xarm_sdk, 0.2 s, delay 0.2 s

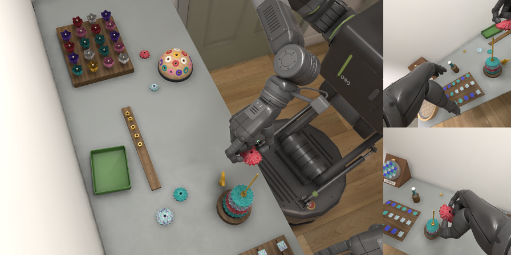R 566 27 279, 10 41 -91, 98 -20 1, 25, tips 16 19 107, 16 75 108, 7 43 73, -10 41 64, -21 39 58. L 534 277 293, -2 -8 -100, -98 20 0, 96, tips 15 12 123, 21 -106 124, 4 -106 125, -13 -107 122, -28 -104 102. Camera 901 168 978, -34 -34 -88, -82 56 9
right.set_servo_cartesian([565.6, 26.6, 278.5, 179.3, -24.8, 78.5])
right.set_gripper_position(217)
right.move_thumb(16.2, 19.4, 106.7)
right.move_index(16.3, 74.7, 107.6)
right.move_middle(6.5, 43.3, 72.7)
right.move_ring(-9.9, 40.8, 64.4)
right.move_little(-21.4, 39.3, 58.3)
left.set_servo_cartesian([533.6, 276.8, 293.1, -179.9, -4.8, -101.7])
left.set_gripper_position(850)
left.move_thumb(15.1, 12.0, 123.1)
left.move_index(21.1, -105.6, 124.2)
left.move_middle(4.0, -106.2, 125.3)
left.move_ring(-12.5, -106.9, 121.5)
left.move_little(-28.1, -104.4, 102.2)

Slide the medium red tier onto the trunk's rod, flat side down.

right.set_servo_cartesian([573.1, 67.1, 279.6, 179.2, -24.9, 78.5])
right.set_gripper_position(210)
right.move_thumb(16.1, 19.4, 106.6)
right.move_index(15.8, 74.3, 107.5)
right.move_middle(6.5, 43.3, 72.8)
right.move_ring(-9.9, 40.8, 64.9)
right.move_little(-21.1, 39.3, 58.4)
left.set_servo_cartesian([534.1, 277.3, 292.7, -180.0, -4.8, -101.7])
